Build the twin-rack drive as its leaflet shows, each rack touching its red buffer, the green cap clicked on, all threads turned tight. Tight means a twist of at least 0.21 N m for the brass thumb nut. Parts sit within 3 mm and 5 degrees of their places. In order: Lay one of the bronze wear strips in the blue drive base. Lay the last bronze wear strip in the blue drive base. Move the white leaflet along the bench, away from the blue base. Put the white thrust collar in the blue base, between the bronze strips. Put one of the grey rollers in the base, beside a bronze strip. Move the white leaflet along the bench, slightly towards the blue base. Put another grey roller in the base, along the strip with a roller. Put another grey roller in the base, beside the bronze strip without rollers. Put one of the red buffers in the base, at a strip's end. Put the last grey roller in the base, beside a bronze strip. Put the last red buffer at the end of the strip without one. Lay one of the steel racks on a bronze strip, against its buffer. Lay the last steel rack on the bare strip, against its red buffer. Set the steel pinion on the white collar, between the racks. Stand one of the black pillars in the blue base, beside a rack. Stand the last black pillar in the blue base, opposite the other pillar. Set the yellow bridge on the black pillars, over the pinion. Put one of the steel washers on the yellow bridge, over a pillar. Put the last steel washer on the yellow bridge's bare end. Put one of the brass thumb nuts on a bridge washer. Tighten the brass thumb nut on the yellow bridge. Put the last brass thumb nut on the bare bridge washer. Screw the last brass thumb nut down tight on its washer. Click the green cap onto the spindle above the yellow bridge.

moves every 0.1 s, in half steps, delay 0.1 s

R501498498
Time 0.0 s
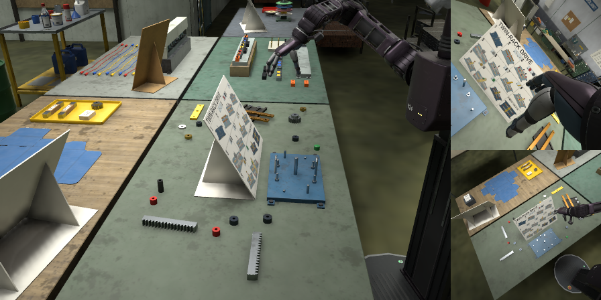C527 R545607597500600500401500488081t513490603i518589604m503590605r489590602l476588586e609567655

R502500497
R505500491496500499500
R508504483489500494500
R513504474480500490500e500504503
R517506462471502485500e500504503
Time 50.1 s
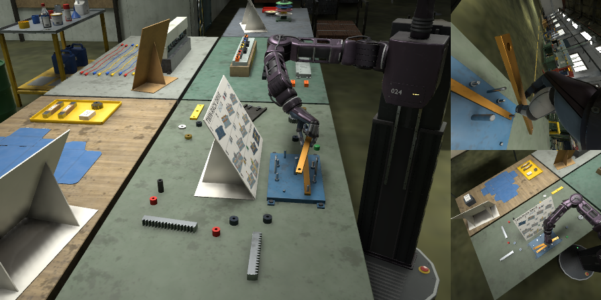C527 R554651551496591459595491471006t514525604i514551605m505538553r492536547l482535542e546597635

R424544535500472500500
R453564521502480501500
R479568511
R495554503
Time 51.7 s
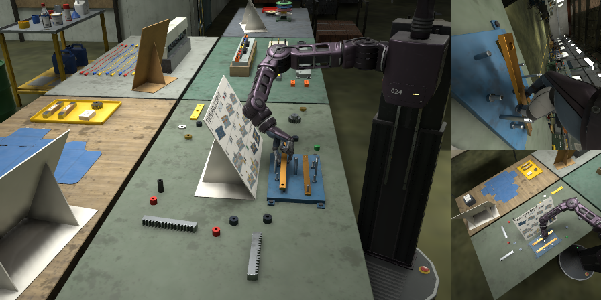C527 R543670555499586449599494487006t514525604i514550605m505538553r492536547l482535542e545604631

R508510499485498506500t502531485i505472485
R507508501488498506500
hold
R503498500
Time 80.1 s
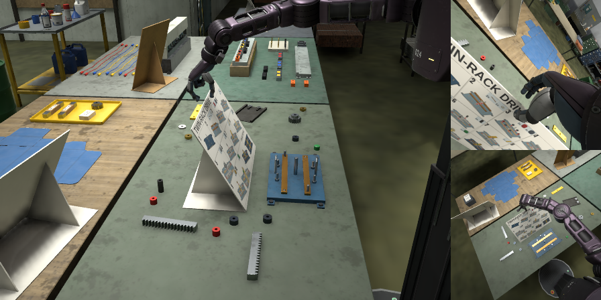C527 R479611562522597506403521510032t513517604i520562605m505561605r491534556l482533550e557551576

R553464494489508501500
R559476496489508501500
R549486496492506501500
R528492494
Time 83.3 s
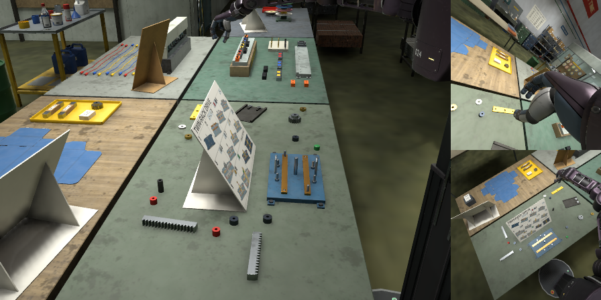C527 R491588649483598512420479557032t513517604i520562605m505561605r491534556l482533550e583543616

hold
Rt503502501i500503501m500501500
Rt523513499i501516500m500510502r500500504l500500501
Rt540530488i501535494m500527502r499506526l500500512
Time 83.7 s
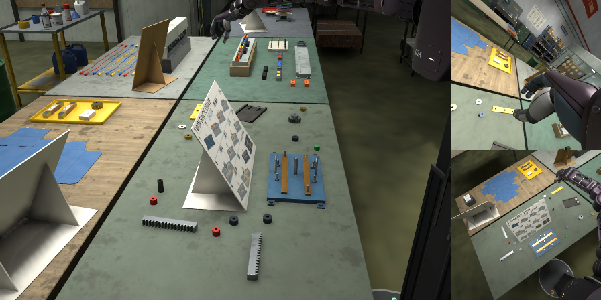C527 R491588649483598512420479557033t515518605i520564606m505562606r491534556l482533550e583543616

Rt539546474i502548481m499553490r496540544l494518533
Rt517552464i501539478m498552481r494577527l485553531
Rt494542469i500520485m498534480r495575500l484564510
Rt488524482m499514488l488548488
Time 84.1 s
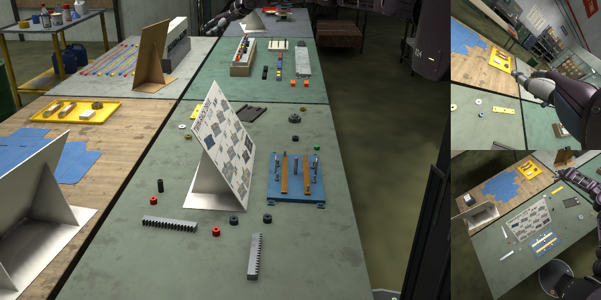C527 R491588649483598512420479557030t558577569i522617586m504623591r486603596l469580587e583543616

Rt493508494i501500500m500503497r500512492
Rt496498505i501494506m500484512r501495504l499505496
Rt493490512i502486511m500435516r503459514l503482511
Rt486486514i502482513m501412484r505424494l511445507
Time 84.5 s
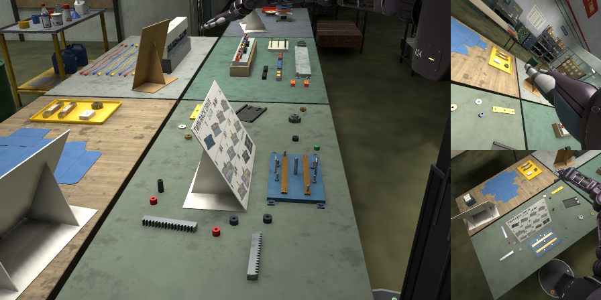C527 R491588649483598512420479557012t547581570i523611591m503600604r487601597l466595579e583543616

Rt481485510i501482511m501433453r505430460l516435478
Rt484491504r505462452l512456462
Rt492495501i500494503l507488467
Rm500500494l502499488
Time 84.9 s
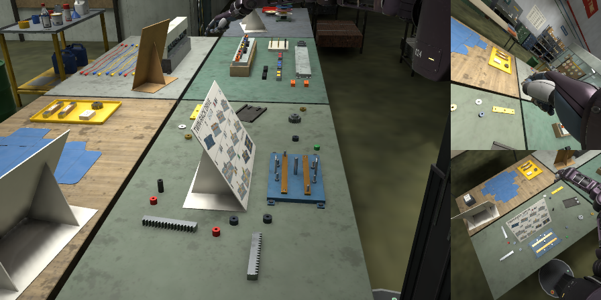C527 R491588649483598512420479557000t528568579i524594601m505533559r492531557l481531555e583543616

Rt500498500m500500496r500501495l501500495
Rl500501497 B499497502
Rr500500498l500501498 B496487509
Rr500500499 B491474519
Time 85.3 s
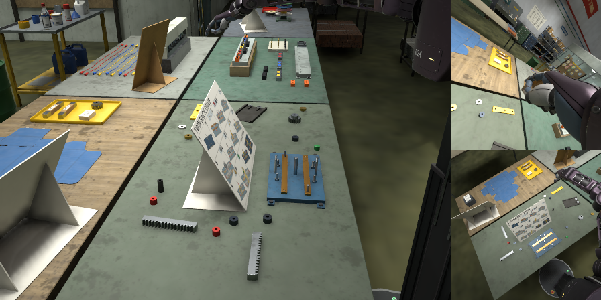C527 R490588649483598512420479556000t528566579i524593602m505533554r492532550l482532546e582543617

B488463527
B487459529
B487460528
B489468523
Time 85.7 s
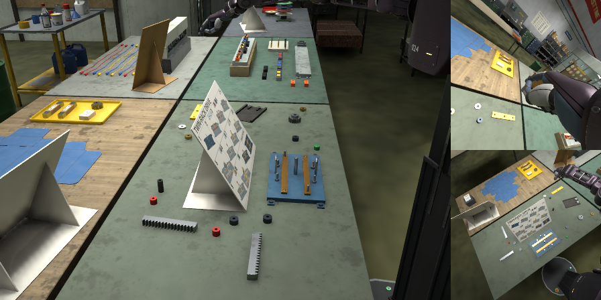C527 R484589653482598511416479550000t528566579i524593602m505533554r492532549l482532546e579544625

B494480514
B497491507
B495489509
B490477518
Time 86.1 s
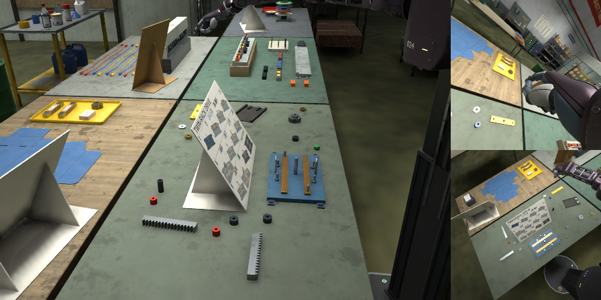C527 R479588653482598510414479546000t528566579i524593602m505533554r492532549l482532546e576543632

B485464526
B482459530
B482459530
B485465526
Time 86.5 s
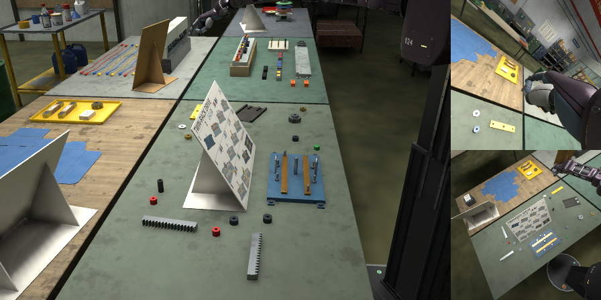C527 R474589658481598508410479539000t528566579i524593602m505533554r492532549l482532546e571544642

B490477517
B495490509
B495491508
B489481516
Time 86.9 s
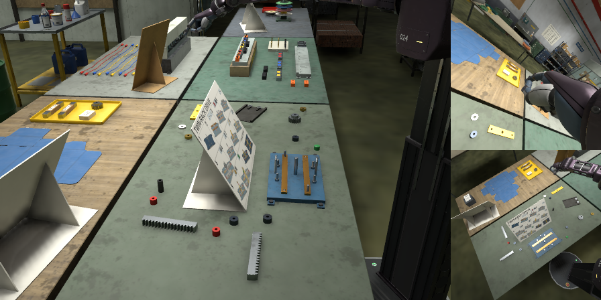C527 R471588655481598508409479536000t528566579i524593602m505533554r492532549l482532546e569543646

B481468525
B477461531
B477460531
B480466527
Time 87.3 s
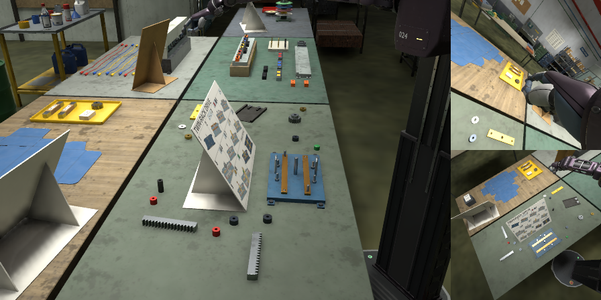C527 R467589659480598506406479528000t528566579i524593602m505533554r492532549l482532546e565544656

B486477518
B493489509
B493490509
B485480517
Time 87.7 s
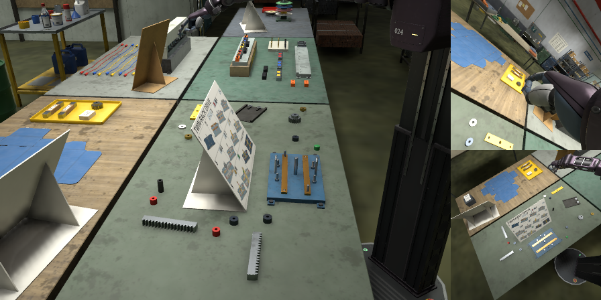C527 R465588657480598506405479524000t528566579i524593602m505533554r492532549l482532546e563543660

B475468527
B471462531
B472463530
B477470524
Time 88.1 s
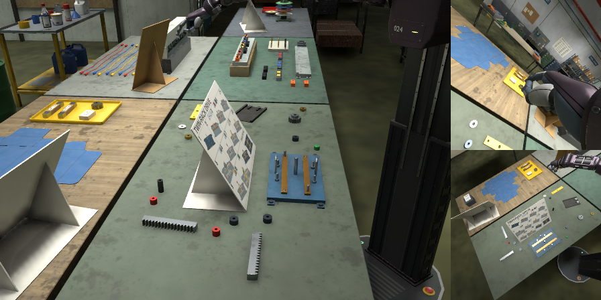C527 R463588661479598503404479516000t528566579i524593602m505533554r492532549l482532546e561544669

B488485513
hold
hold
hold
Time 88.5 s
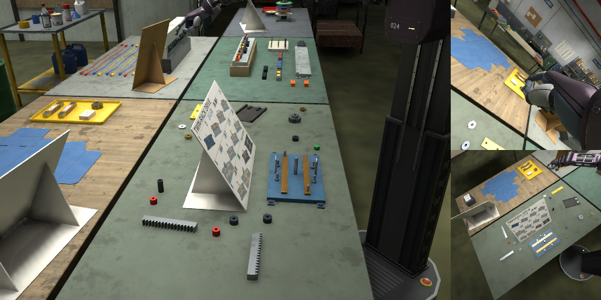C527 R463588658479598503403479514000t528566579i524593602m505533554r492532549l482532546e560543671

hold
hold
hold
hold
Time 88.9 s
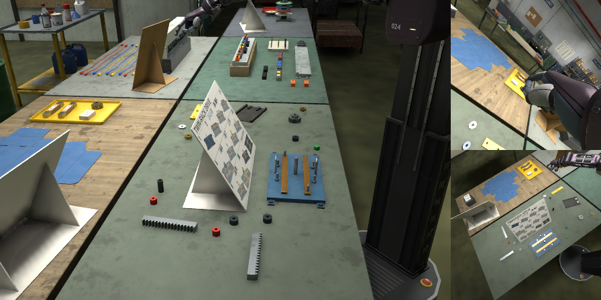C527 R462589660479598503403479514000t528566579i524593602m505533554r492532549l482532546e560544671

hold
R504498495
R504504501
R503514502e498518499
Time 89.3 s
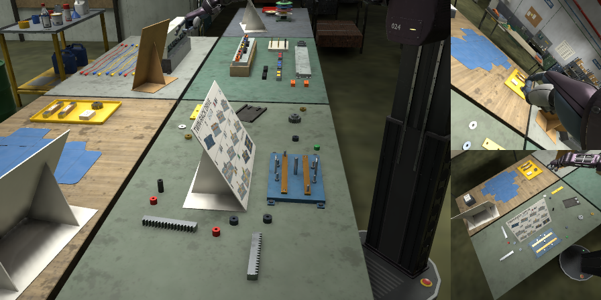C527 R462589659479598503403479514000t528566579i524593602m505533554r492532549l482532546e560543671

R504524501e500528500
R504532498e498538499
R504538498e500542500
R504548498e498548499
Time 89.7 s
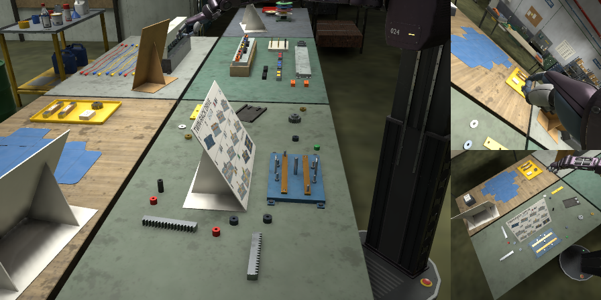C527 R463594659479598503403479514000t528566579i524593602m505533554r492532549l482532546e560548671

R504552498e498550499
R504546498e501544498
R504544498e501544498
R504544498e498548499
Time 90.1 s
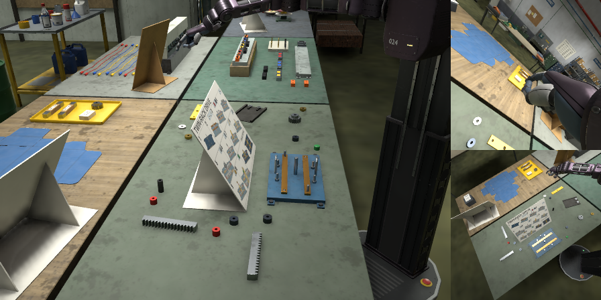C527 R462605659479598503403479514000t528566579i524593602m505533554r492532549l482532546e560559671

R504546498e498550499
R503542500e501544498
R504538501e500542500
R504540498e500546500
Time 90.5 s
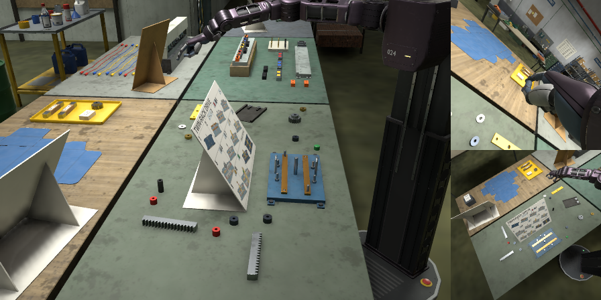C527 R462614659479598503403479514000t528566579i524593602m505533554r492532549l482532546e560568671

R504542498e501546498
R504546498e498548499
R504542498e500546500
R506542499e500546500
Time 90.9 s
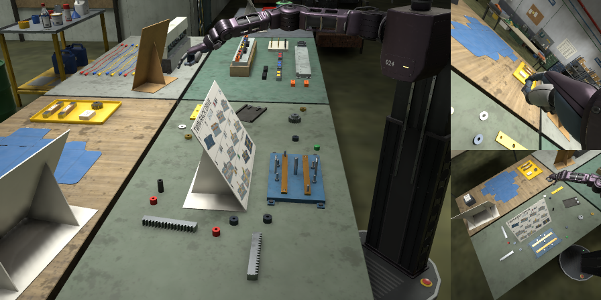C527 R462622659479598503403479514000t528566579i524593602m505533554r492532549l482532546e560575671

R503542500e501544498
R503546500e501548498
R504546498e498550499
R504546498e500550500
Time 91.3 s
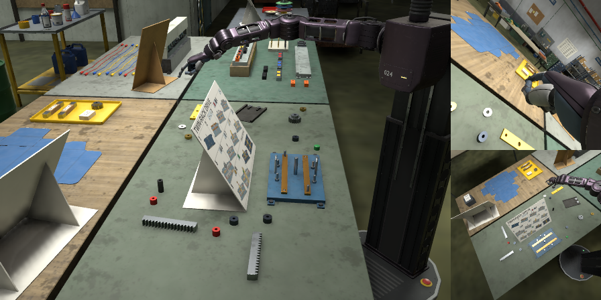C527 R463633659479598503403479514000t528566579i524593602m505533554r492532549l482532546e560586671

R504546498e500552500
R503548500e498552499
R503540500e501542498
R503538500e501540498
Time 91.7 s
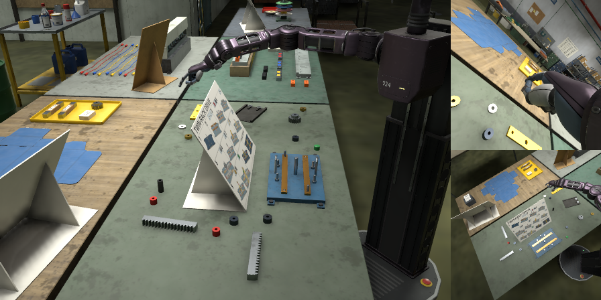C527 R463642659479598503403479514000t528566579i524593602m505533554r492532549l482532546e560596671

R504542498e500546500
R504548498e500552500
R504544498e500548500
R503538500e500544500
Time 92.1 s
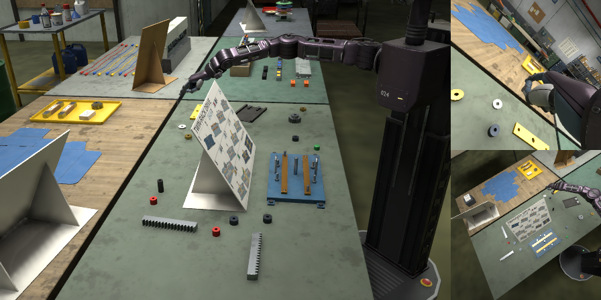C527 R463651659479598503403479514000t528566579i524593602m505533554r492532549l482532546e560605671

R504532498e500540500
R503526500e503534500
R504516498e500522500
Re500512500
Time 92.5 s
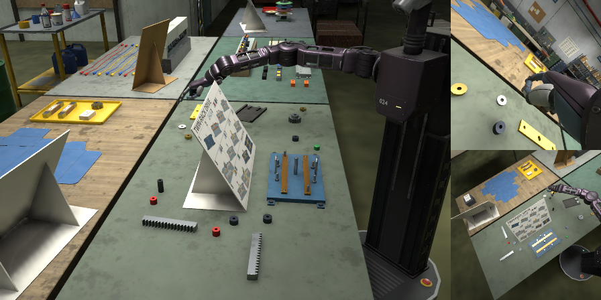C527 R463657659479598503403479514000t528566579i524593602m505533554r492532549l482532546e560611671

hold
hold
hold
R503510500
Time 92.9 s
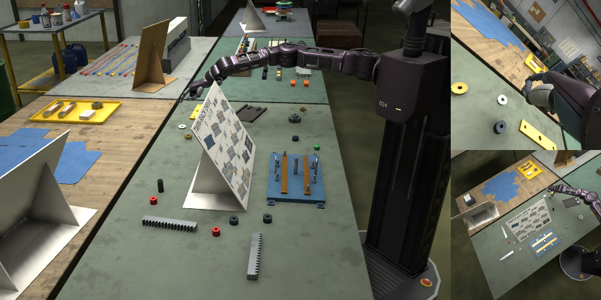C527 R463657659479598503403479514000t528566579i524593602m505533554r492532549l482532546e560612671

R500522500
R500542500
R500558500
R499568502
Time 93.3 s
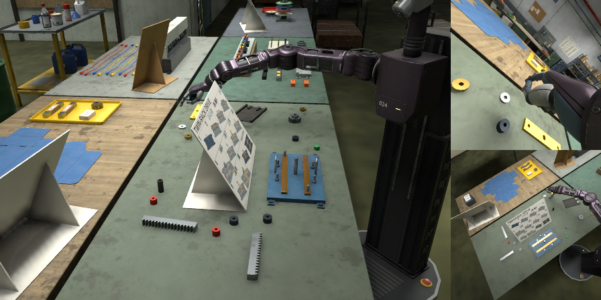C527 R462664659479598503403479514000t528566579i524593602m505533554r492532549l482532546e559615670

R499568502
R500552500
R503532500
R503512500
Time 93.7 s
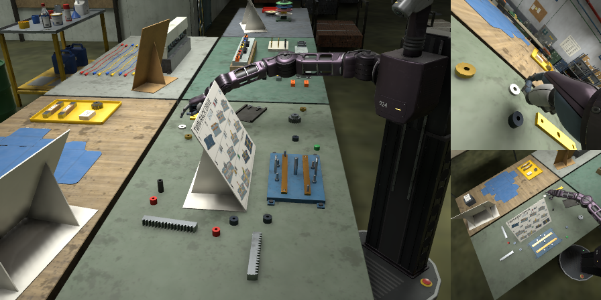C527 R461675660479598503403479514000t528566579i524593602m505533554r492532549l482532546e558621667

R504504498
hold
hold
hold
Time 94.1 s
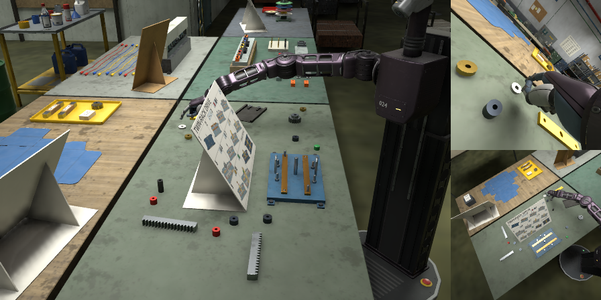C527 R461676660479598503403479514000t528566579i524593602m505533554r492532549l482532546e558621666

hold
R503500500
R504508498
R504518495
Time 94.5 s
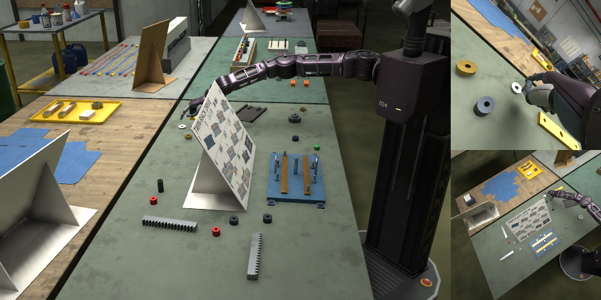C527 R461677660479598503403479514000t528566579i524593602m505533554r492532549l482532546e558622666

R504524495
R505528497
R505524497
R504522498
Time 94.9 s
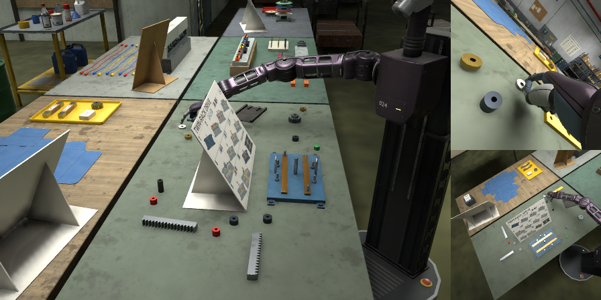C527 R462682659479598503403479514000t528566579i524593602m505533554r492532549l482532546e558625664

R504518498
R506514499
R511508493498500499500
R520506488
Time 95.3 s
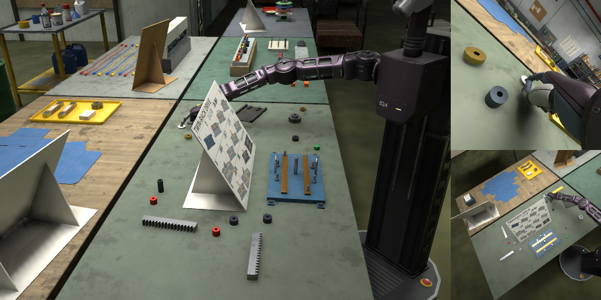C527 R462684659479598503403479514000t528566579i525595601m505533554r492532549l482532546e557626663

R529504482i500495502e509474530
R535502479i500493502e511476534
R539498477i500496501e514478534
R537498476i500497501
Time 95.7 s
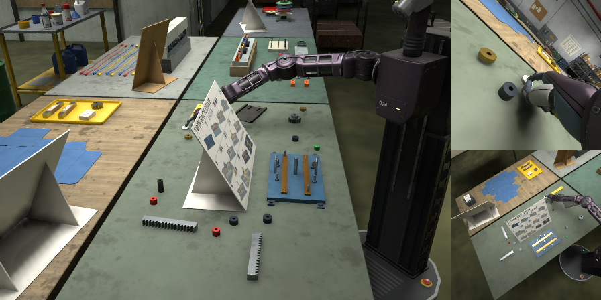C527 R468685655479598503403479514000t528566579i524592602m505533554r492532549l482532546e559622670

R536498477i500497501
R536500477
R536500477i500498501
R536500477i499499501
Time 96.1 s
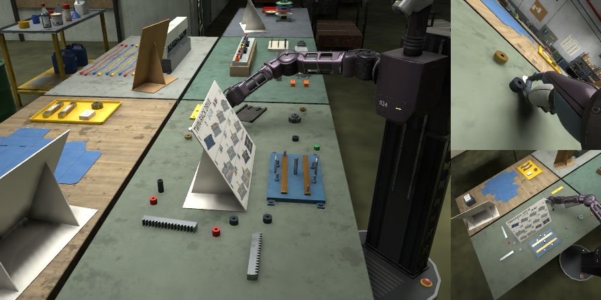C527 R474685651479598502403479514000t527566579i524590602m505533554r492532549l482532546e562620675

R536500477
R536500477i499500500
R530500481i500499500
R525498484i501500500
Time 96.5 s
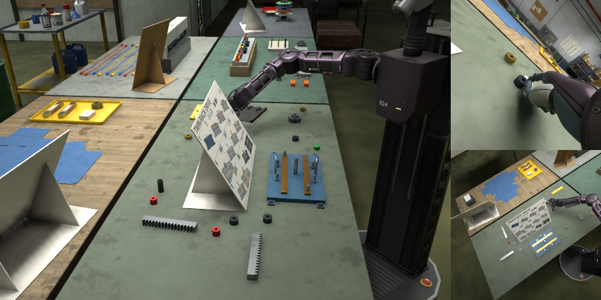C527 R481685647479598503403479514000t527566579i523591602m505533554r492532549l482532546e563620678

R516488490
R507476495
R501462498
R501452498
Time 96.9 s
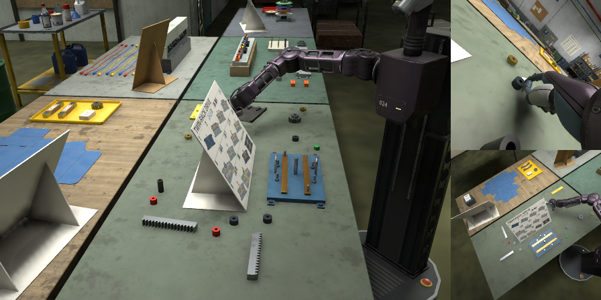C527 R482681645480598502403480514000t527566579i524592602m505533554r492532549l482532546e564618680

R503454500i500501500
R503464500
R503480500
hold
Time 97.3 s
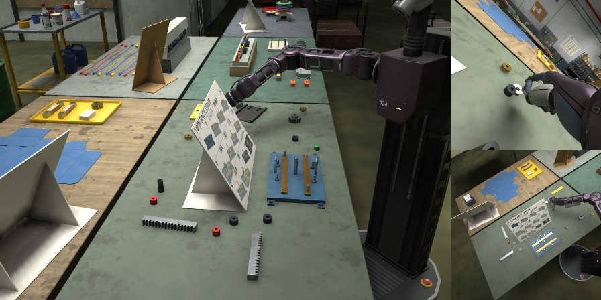C527 R482674646480598502403480514000t527566579i524593602m505533554r492532549l482532546e565617682

hold
hold
hold
R501498498
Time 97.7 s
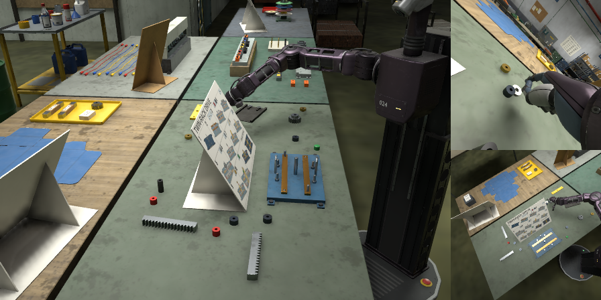C527 R482674646480598502403480514000t527566579i524593602m505533554r492532549l482532546e565616682

hold
R498498499
hold
hold
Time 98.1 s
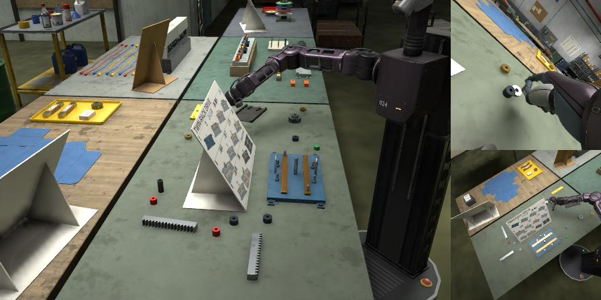C527 R482674645480598502403480514000t527566579i524593602m505533554r492532549l482532546e565616681

hold
R503488500
R503472500
R503444500
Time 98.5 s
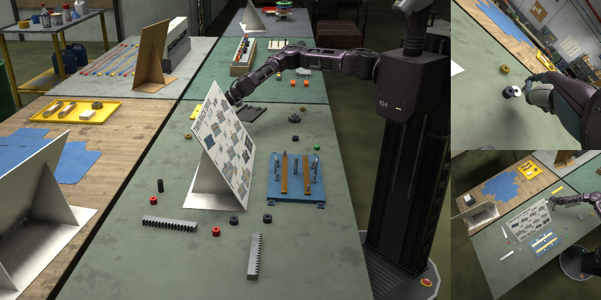C527 R482673646480598503403480514000t527566579i524593602m505533554r492532549l482532546e565616682

R498426499
R486426499501500493500e494472488
R468440498498500486500
R450462499497500478500
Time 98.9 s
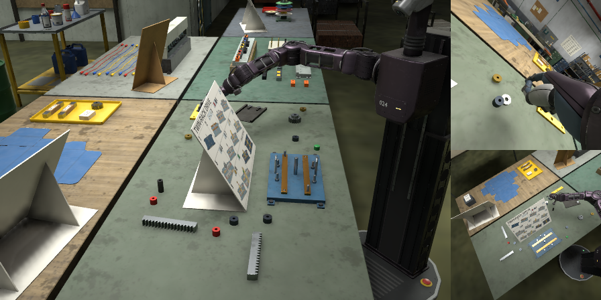C527 R479659646484599502402484514000t527566579i524593602m505533554r492532549l482532546e564611680

R441484497497500475500
R451494497499500479500
R468498495498500486500
R488498499
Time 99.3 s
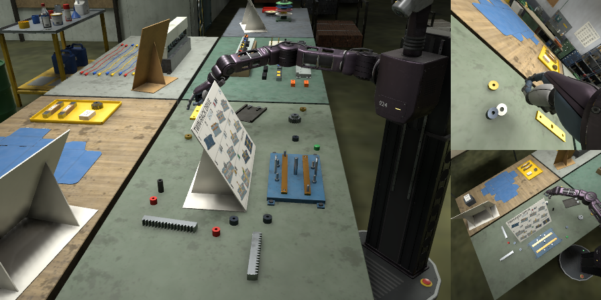C527 R470657645499600500401499514000t527566579i524593602m505533554r492532549l482532546e557610665

hold
R502498501500500500500
hold
hold
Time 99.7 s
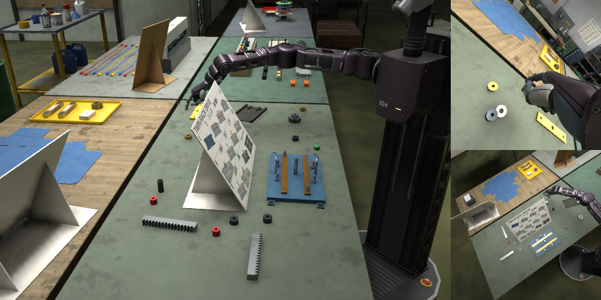C527 R469657645500600500401500514000t527566579i524593602m505533554r492532549l482532546e557610663

hold
Rt500498502
Rt499487513i499499500m500499510
Rt494461526i497498501m500508533r500500501l500500501
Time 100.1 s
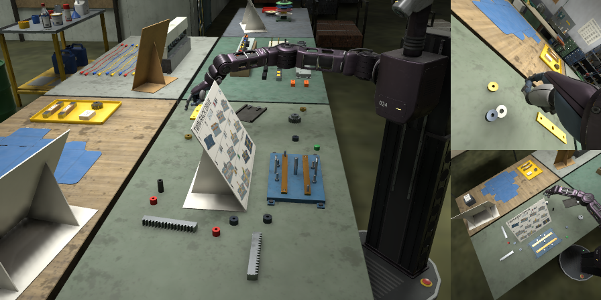C527 R469657645500600500401500514000t527564580i524592602m505533554r492532549l482532546e557610663

Rt490438523i496497502m500535547r500501504l500500502
Rt488441511m502554538l501501503
Rt490461499m501547516r500501504l501501503
Rt494481496r500501503
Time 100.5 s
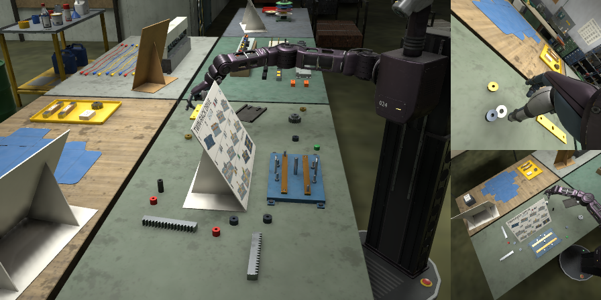C527 R469657645500600500401500514075t515497606i520590604m506581606r492533554l482532549e557610663

Rm500509499r500501501
Rr500501501
R504504498t500512501i500489501m500488500
R504518498t500511501i500488501m500488500
